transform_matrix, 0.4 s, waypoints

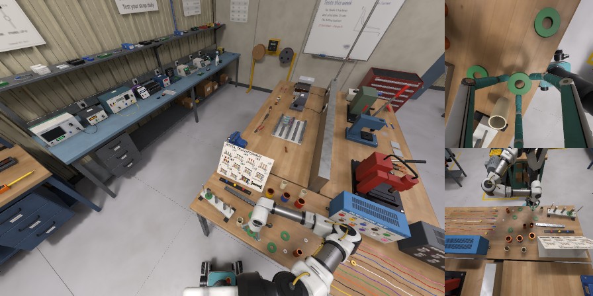R 320 -205 44, 0 0 -100, -77 64 0, 53, tips 0 -31 199, 30 17 200, -30 16 199. Base. Camera 55 -12 1136, 68 -1 -73, -2 -100 -1
matrix: -0.639 -0.769 0.003 0.320 -0.769 0.639 0.000 -0.205 -0.002 -0.003 -1.000 0.044; gripper: 0.053; thumb: 0.000 -0.031 0.199; index: 0.030 0.017 0.200; middle: -0.030 0.016 0.199
base: 0.000 0.000 0.000

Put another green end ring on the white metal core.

matrix: -0.638 -0.770 0.002 0.401 -0.770 0.638 -0.001 -0.113 -0.001 -0.002 -1.000 0.180; gripper: 0.038; thumb: 0.000 -0.026 0.198; index: 0.020 0.012 0.198; middle: -0.020 0.012 0.198
